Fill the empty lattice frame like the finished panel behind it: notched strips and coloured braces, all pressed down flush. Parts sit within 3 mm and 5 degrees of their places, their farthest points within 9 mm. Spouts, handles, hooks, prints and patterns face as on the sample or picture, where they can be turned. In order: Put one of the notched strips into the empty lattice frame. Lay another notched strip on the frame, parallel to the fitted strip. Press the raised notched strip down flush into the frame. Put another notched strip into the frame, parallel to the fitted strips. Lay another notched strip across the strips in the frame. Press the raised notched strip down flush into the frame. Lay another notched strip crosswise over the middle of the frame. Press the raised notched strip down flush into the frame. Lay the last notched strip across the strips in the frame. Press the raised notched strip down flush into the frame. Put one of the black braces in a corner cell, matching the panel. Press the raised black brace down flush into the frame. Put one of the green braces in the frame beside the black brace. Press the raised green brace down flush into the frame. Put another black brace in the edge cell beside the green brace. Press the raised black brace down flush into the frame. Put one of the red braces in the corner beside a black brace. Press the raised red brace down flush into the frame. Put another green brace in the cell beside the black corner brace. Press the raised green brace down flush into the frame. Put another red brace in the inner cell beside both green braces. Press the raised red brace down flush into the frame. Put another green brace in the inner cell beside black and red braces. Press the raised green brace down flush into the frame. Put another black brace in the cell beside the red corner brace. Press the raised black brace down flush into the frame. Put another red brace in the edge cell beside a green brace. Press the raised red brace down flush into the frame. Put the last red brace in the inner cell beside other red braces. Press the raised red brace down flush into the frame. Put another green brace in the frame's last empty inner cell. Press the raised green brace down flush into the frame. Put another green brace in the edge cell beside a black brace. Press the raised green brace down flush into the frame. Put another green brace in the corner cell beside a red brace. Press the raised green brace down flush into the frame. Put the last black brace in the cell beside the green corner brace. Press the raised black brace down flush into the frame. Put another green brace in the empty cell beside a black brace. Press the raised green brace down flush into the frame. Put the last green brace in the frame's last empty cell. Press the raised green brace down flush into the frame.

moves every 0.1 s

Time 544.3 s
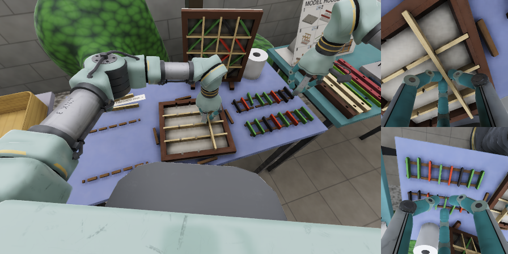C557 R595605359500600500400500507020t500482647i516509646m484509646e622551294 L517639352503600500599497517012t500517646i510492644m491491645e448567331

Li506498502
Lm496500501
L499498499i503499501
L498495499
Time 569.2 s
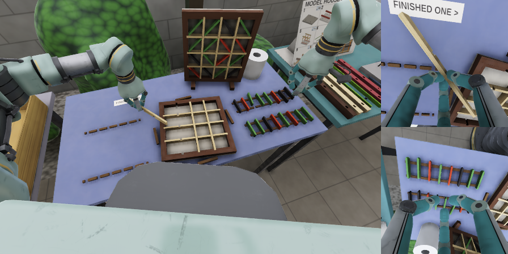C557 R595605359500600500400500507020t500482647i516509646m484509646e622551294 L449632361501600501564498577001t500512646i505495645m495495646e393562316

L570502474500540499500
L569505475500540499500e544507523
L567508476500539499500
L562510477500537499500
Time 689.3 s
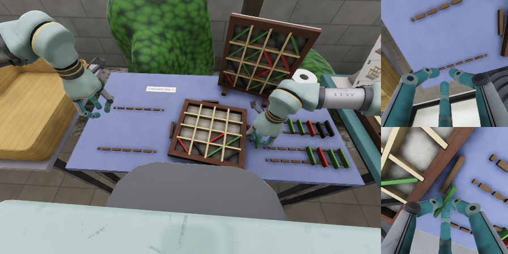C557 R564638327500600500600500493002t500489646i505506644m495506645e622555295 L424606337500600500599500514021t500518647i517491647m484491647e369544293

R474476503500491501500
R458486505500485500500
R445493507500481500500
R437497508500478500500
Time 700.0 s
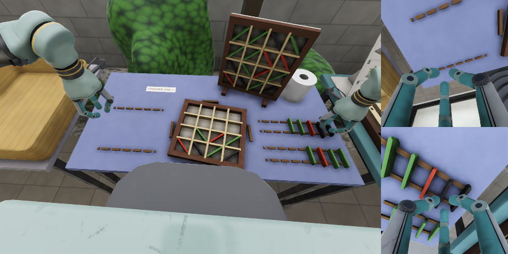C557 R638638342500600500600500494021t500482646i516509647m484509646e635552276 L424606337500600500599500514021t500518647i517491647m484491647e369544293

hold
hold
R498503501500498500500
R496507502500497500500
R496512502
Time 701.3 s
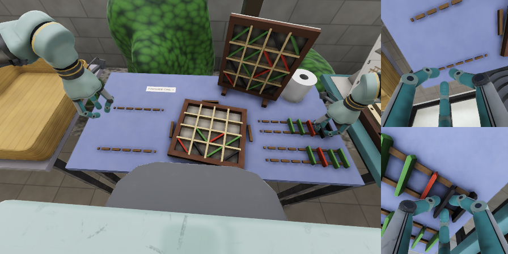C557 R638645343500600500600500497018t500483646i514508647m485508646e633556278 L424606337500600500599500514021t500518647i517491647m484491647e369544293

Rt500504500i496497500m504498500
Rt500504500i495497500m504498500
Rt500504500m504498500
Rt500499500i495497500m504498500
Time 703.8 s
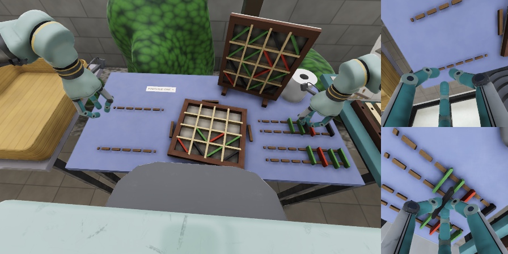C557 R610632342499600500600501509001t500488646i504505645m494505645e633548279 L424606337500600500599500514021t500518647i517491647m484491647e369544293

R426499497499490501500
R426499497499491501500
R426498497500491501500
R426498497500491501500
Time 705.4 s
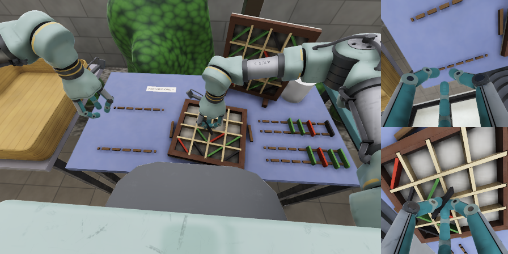C557 R514633340497600497587505549001t500488646i504505645m494505645e583551321 L425606337500600500599500514021t500518647i517491647m484491647e370544293

R435506496500491501500
R448505497500493501500
R464503498500495501500
R480501498
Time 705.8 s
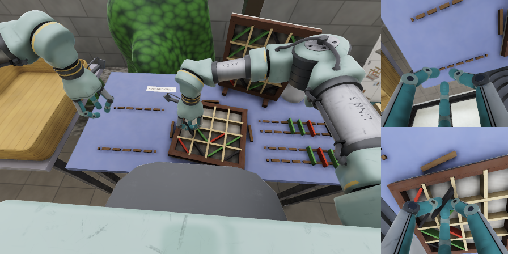C557 R497635339496600496583505555001t500488646i504505645m494505645e566554325 L425606337500600500599500514021t500518647i517491647m484491647e370544293

hold
hold
hold
hold
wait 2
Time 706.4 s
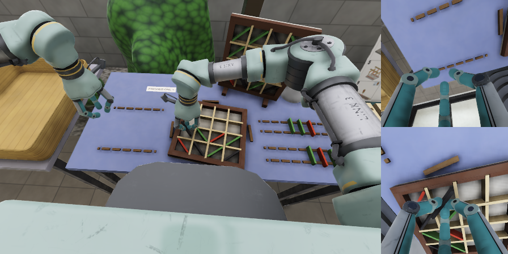C557 R496635339496600496583505556001t500488646i504505645m494505645e563554325 L425606337500600500599500514021t500518647i517491647m484491647e370544293

hold
R503499499
hold
hold
hold
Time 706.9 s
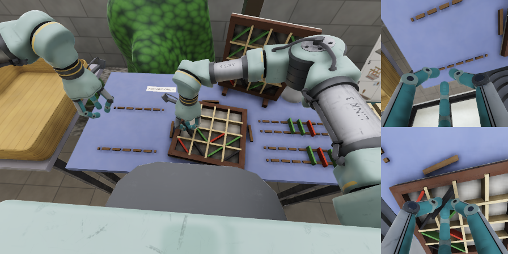C557 R496635339496600496583505556001t500488646i504505645m494505645e564554325 L425606337500600500599500514021t500518647i517491647m484491647e370544293

hold
R501502499501500500500
R501505499
R501507499
R501507499501500500500
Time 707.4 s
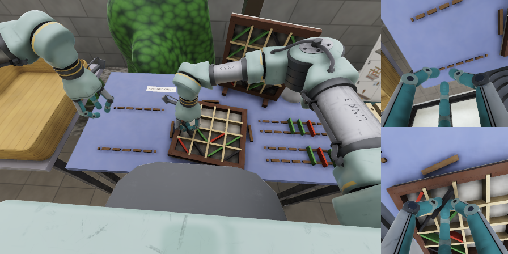C557 R496637339496600497583505556001t500488646i504505645m494505645e564555325 L425606337500600500599500514021t500518647i517491647m484491647e370544293

R501506499
R501506499
R501505498
R501505499
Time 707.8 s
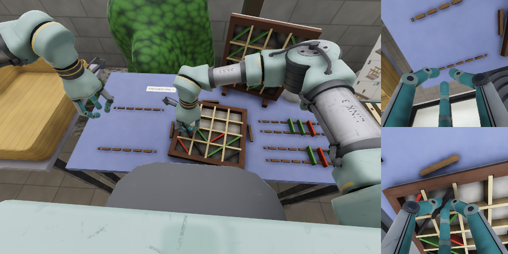C557 R496639339496600498583504556001t500488646i504505645m494505645e563557325 L425606337500600500599500514021t500518647i517491647m484491647e370544293

R501504499
hold
hold
hold
R501500499
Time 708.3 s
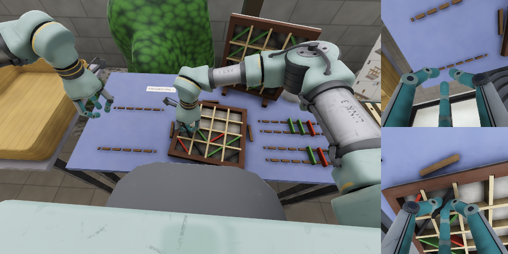C557 R496640340496600498583505556001t500488646i504505645m494505645e563557325 L425606337500600500599500514021t500518647i517491647m484491647e370544293

R501499499t500519488i478485481m522486482
Rt500507497i492495495m508495495
Rt500499500i501500500m499500500
Rt500498500i502501500m498501500
Rt500497500i503501500m498501500
Rt500497499i503501499m497502499
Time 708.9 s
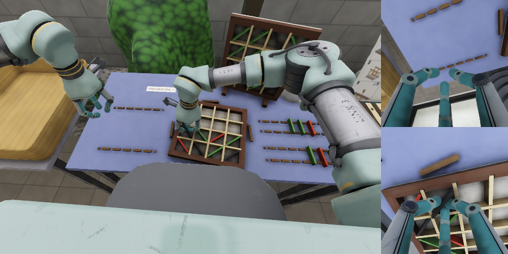C557 R496640339496600498583504556007t500485646i506506646m491506645e563557325 L425606337500600500599500514021t500518647i517491647m484491647e370544293

Rt500493500i510504500m493503500
Rt500495500i511504500m493503501
Rt500498501i509503501
Rm497502501
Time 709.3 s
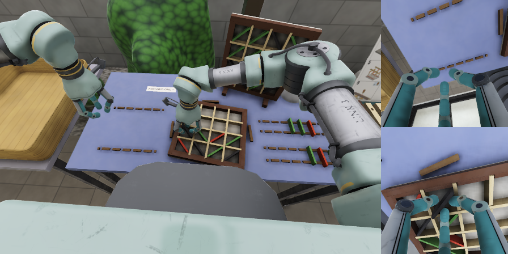C557 R496640339496600498583504556022t500479646i516510646m485509646e563557325 L425606337500600500599500514021t500518647i517491647m484491647e370544293

R501498499m498501501
R501495499
R501491500
R501488499
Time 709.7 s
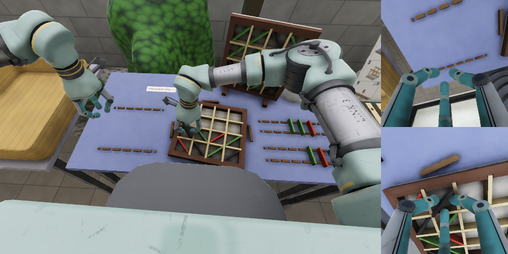C557 R496638339496600498583505556024t500480647i517510646m483510646e564556325 L425606337500600500599500514021t500518647i517491647m484491647e370544293

R501486499
R499488496500501499500
R496490494501502499500
R493496492501503499500
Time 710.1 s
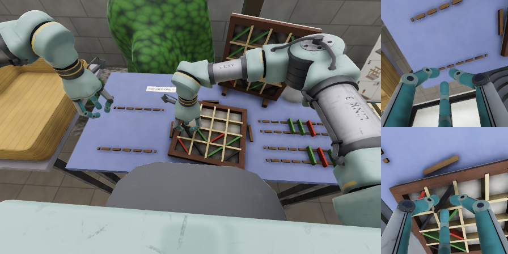C557 R496635338497600498583504555024t500480647i517510646m483510646e563554325 L425606337500600500599500514021t500518647i517491647m484491647e370544293

R492500492501503499500
R495505494
R498509496
R500511498
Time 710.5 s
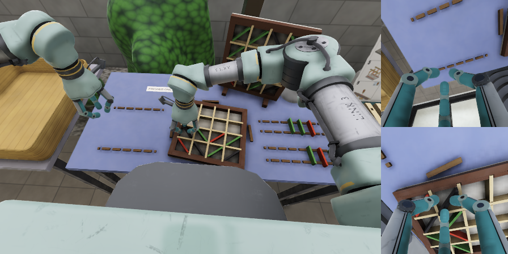C557 R494636337498600499585502553023t500480647i517510645m483510646e561554325 L425606337500600500599500514021t500518647i517491647m484491647e370544293

R501514497i501500501
R501516497
R501517498i501500502m499500501
R501514498i501500502m498500502
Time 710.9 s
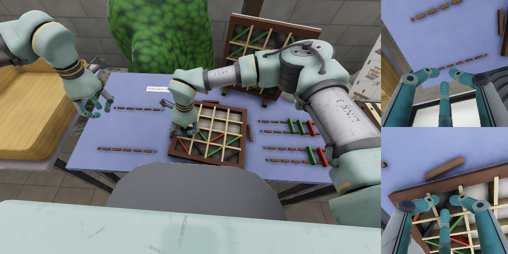C557 R494640337498600499585502553022t500480647i517510646m484510646e560557325 L425606337500600500599500514021t500518647i517491647m484491647e370544293

R501511498m497500502
hold
Rm497501502
R501509497499500500500i503501502
Rm496502503
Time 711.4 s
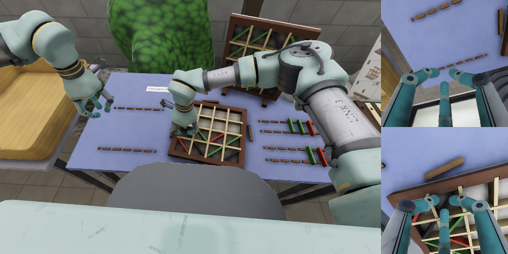C557 R494640338498600500585502553022t500480647i516509646m484509645e560557326 L425606337500600500599500514021t500518647i517491647m484491647e370544294

Ri503501503
Ri504502503
R502505497m495502503
R502500497i505502503
R504491498m495502503
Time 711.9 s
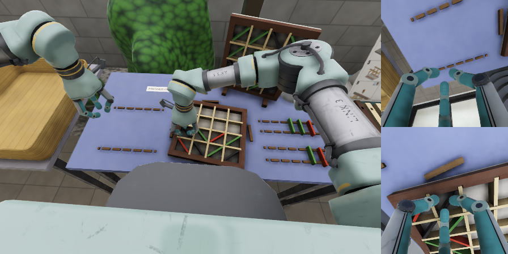C557 R494640338498600500585502553022t500480647i516510647m484509646e560557325 L425606337500600500599500514021t500518647i517491647m484491647e370544293

R508479498499501500500i505502503m494503503
R519473499500503500500t500503499i497498499m503499499
R534475500500505500500t500502500i497498498m504498498
R551485501500507500500
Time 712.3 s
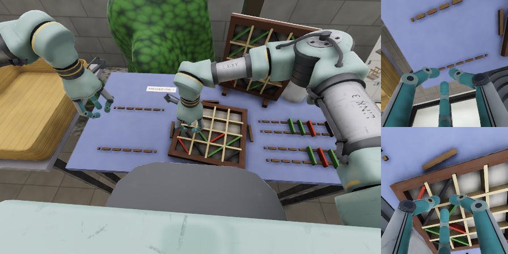C557 R500633337498600499587502550021t500482646i516509647m483510647e565552325 L425606337500600500599500514021t500518647i517491647m484491647e370544293

R564492503500508500500
R571497503500509500500
R574498503500509500500
R574499503500510500500
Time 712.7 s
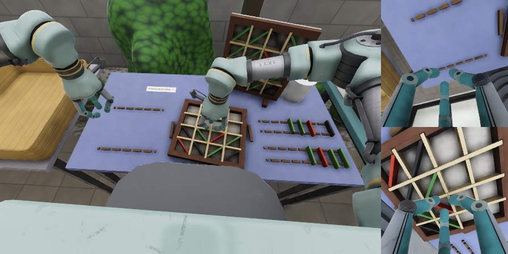C557 R523632339498600500591502541021t500482647i516509646m484509646e585549320 L425606337500600500599500514021t500518647i517491647m484491647e370544293

R575499503500510499500
R575499502500510499500
R575499503500509499500
R575499503500509500500
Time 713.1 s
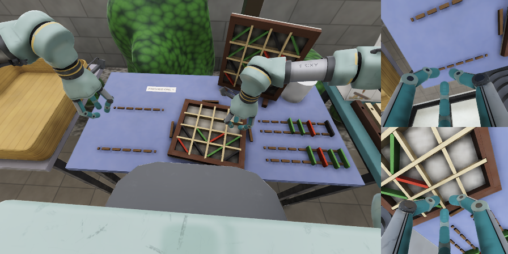C557 R547632340499600500595501531021t500482647i516509646m484509646e604548311 L424606337500600500599500514021t500518647i517491647m484491647e370544293

R574499503500510500500
R574499503500510500500
R574499503500510499500
R575499503500510499500
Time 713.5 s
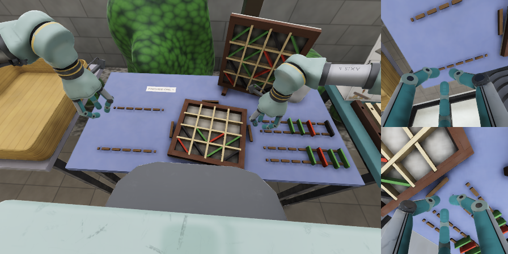C557 R571632341498600500598502520021t500482647i516509646m484509646e619547298 L424606337500600500599500514021t500518647i517491647m484491647e369544293

R575499503500510499500
R574499503500510499500
R574500503500509499500
R574502503500509499500
